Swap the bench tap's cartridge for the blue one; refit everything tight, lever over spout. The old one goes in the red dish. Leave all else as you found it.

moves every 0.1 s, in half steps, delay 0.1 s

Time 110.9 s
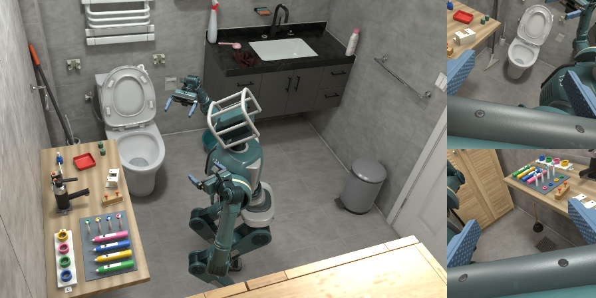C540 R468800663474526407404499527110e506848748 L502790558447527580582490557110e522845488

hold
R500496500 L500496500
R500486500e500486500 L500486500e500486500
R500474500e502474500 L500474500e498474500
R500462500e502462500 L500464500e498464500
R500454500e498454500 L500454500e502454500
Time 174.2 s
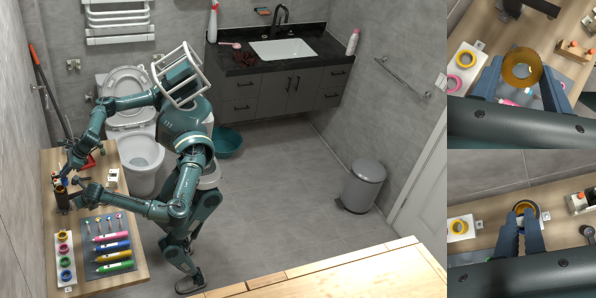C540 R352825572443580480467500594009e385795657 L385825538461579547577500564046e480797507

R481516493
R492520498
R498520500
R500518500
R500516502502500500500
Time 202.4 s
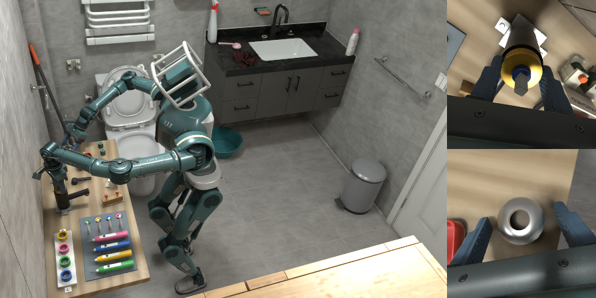C540 R328868660454577456431500572079e398810743 L349841570499600501430499571046e422792551

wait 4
R500498500500500500460 L502500499499504498514
R502498500500500500460
R500500500500500500460
R500502500500500500460
R500500500500500500460
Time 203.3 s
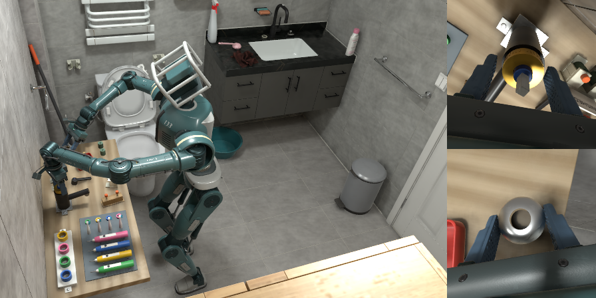C540 R328868660454577456431500572054e398810743 L349841570500600500431500572060e421792551

R500500500500500500490
R500500500500500500490
R500500500500500500490
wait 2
L500498500
L500490500
R500498500 L500476500
R500494500 L500458500
R500484500 L503444497500502502500
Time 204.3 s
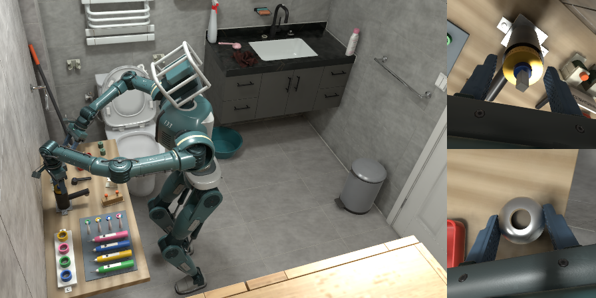C540 R328868660454577456431500572053e398810743 L349838570500600500431500572060e421789552

R500472500 L507438489497504505500e513464483
R501456496 L519446474493508511500e530464454
R505442489 L535464459490512516500
R512432478 L546484448489516520500
R519426466 L551494443488518524500
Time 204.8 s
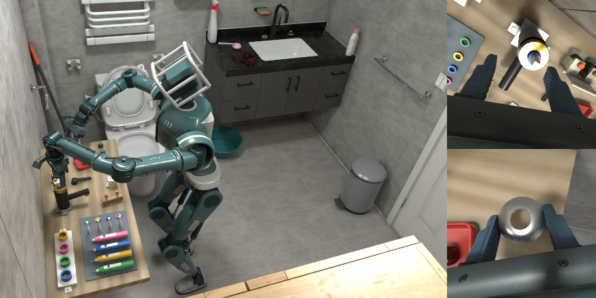C540 R328858659454577456431500572053e398807744 L353825565492600495435499576060e427782542

R525430451 L553502443488518524500
R530440439 L553508445486518521500
R532448432e470488464 L551512447486518521500
R535456426e467486459 L551512447489518520500
R538460421500498500500 L553512445488518522500
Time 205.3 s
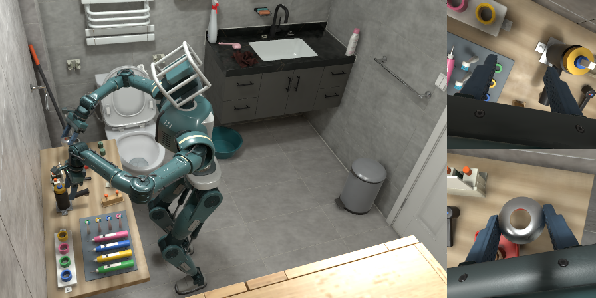C540 R336839643454577456431500572053e390802735 L369826548466593485451496587060e454785517

R541464420 L553514445486518521500
R539466419 L552512447486518521500
R537472419 L552510449488518522500
R537476419 L542508457491514518500
R537478417e473486425 L528506470493510511500
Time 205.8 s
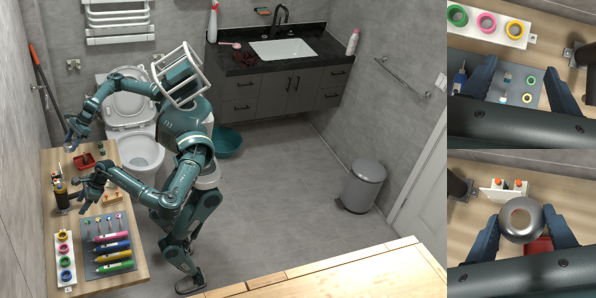C540 R347831621454577456430500572053e381801717 L383829533445582482467499594060e481791507

R536482416 L514504485495506505500
R532482413 L505502495
R531484411498498501500
R531488409 L500500500
R524492413
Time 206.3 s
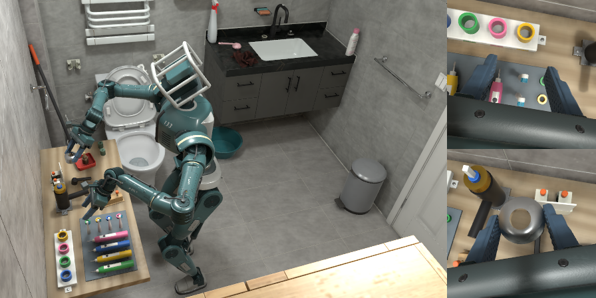C540 R356826597454577455430500571053e376798693 L386830530441579481470500596060e485791506

R515496417
R506500434500500500500
R499502454
R498502475
R498500491
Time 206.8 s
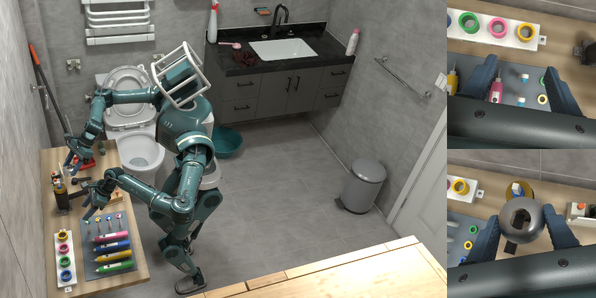C540 R359825579454577455430500571053e378797677 L386830530441579481470500595060e485791506

hold
hold
hold
R493502494
R487502486
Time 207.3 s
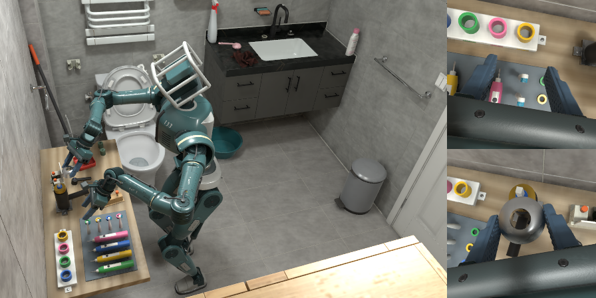C540 R358825579454577455430500571053e378797677 L386830530441579481470500595060e485791506

R475502475
R467504467
R467506467
R474510473
R484516483
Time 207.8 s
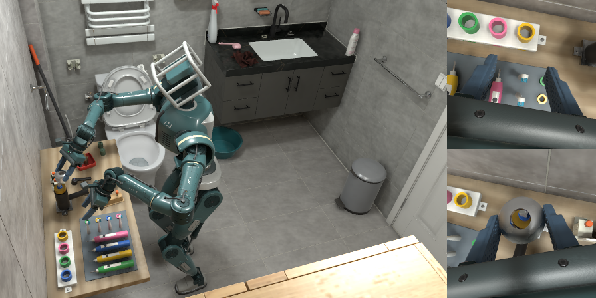C540 R351827571455577455430500571053e380797669 L386830530441579481470500595060e485791506

R491524494
R496532499
R500538500
R502540500
R500536500
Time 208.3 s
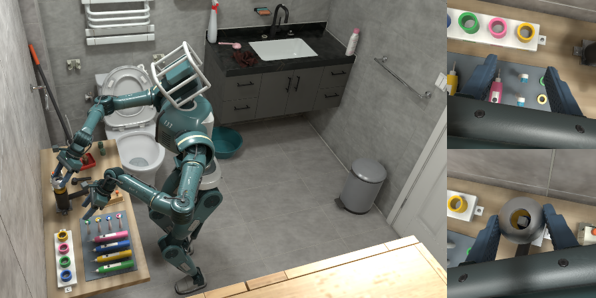C540 R349835570454577455430500571053e380802669 L386830530441579481470500595060e485791506

R500532500
R500530500
R500526500
R502524500
R501526502
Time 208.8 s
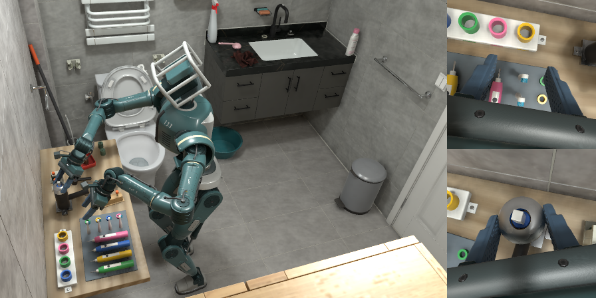C540 R349842569454576454430500571053e381805669 L386830530441579481470500595060e485791506

R501528502
R501528502
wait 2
R501522502
R501514502
R501506502
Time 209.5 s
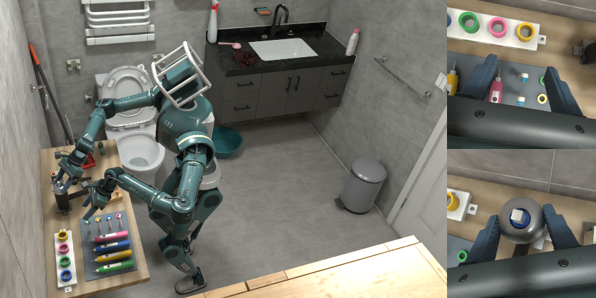C540 R349842569453575454430500571053e381806670 L386830530441579481470500595060e485791506

R501500502
R502498500
hold
hold
hold
R501498502502500499525
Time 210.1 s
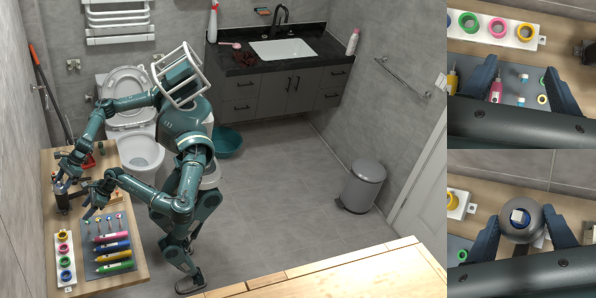C540 R349842569454576454430500571053e381805669 L386830530441579481470500595060e485791506

hold
hold
hold
hold
hold
